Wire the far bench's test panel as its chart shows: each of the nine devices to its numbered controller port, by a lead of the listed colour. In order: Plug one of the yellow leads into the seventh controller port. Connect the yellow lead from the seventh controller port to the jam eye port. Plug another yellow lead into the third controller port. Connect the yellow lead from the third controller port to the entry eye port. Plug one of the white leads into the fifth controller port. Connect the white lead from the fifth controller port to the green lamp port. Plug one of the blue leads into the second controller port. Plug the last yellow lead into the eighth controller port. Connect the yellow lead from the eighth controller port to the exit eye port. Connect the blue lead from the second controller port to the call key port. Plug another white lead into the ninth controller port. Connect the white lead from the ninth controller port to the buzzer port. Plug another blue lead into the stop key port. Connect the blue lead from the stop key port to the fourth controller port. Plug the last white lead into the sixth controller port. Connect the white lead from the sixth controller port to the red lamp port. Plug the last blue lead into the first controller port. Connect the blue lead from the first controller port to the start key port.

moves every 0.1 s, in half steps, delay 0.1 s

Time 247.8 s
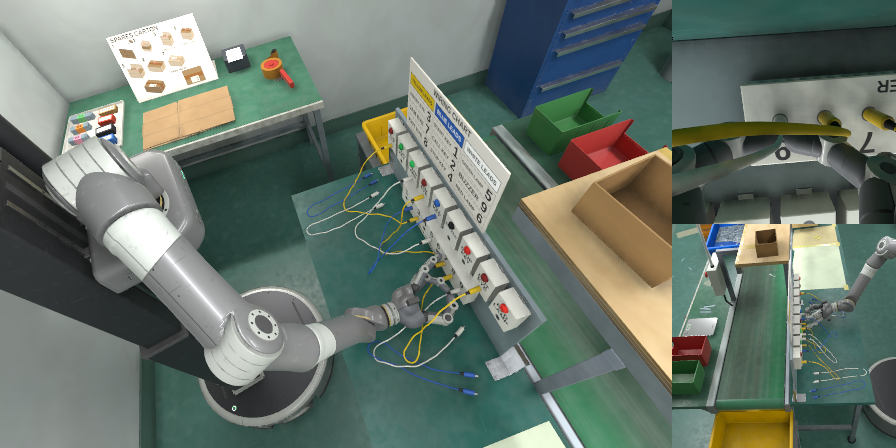C556 R555739340591519536465488593004t500483659i530603672m500511662r470602673e450642284

R496498500t500496499i500519486m500509499r500516489
R486498497r500511492
R488500496m500503501r500507495
Ri500501499
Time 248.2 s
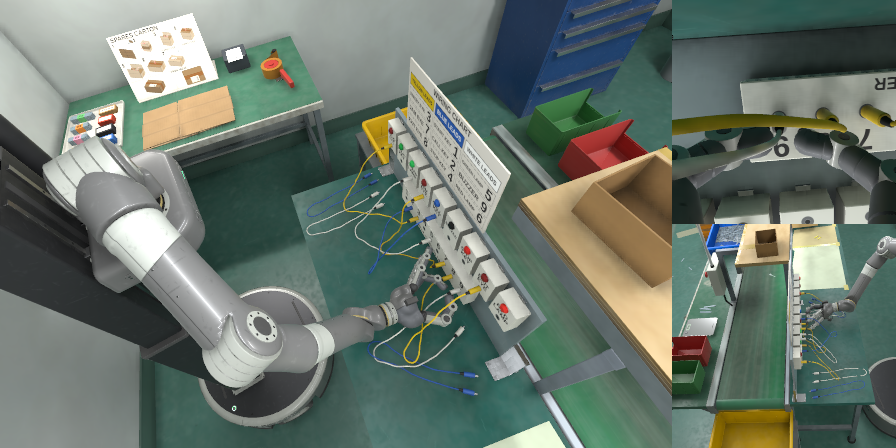C556 R554738340592518536466488593016t500480658i530625657m500519660r470623659e449642283

Rt500501500m500499500
hold
R500498500499500503500t500496500m500504500r500502498
R499498496495498515500t500493500m500507500
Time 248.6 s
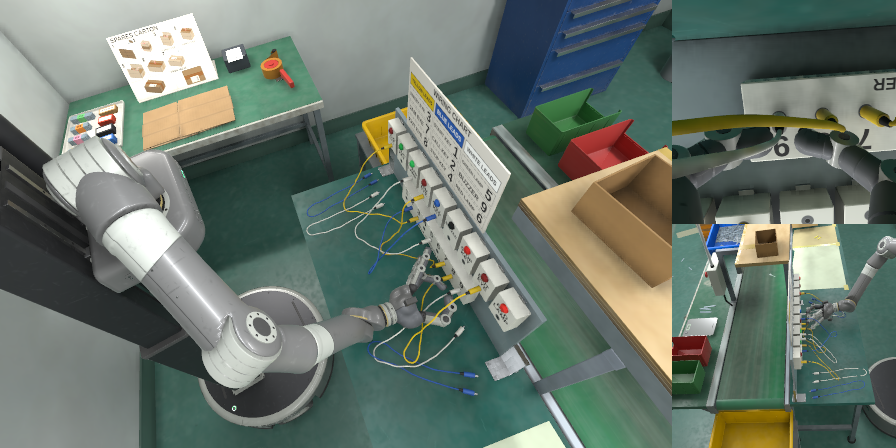C556 R554738339591518536466488593015t500480658i530624657m500518660r470623659e449642283

R496500495491496527500t500493500e524434491
R495498493489494532500
R493498494487494533500
R495498493487494533500
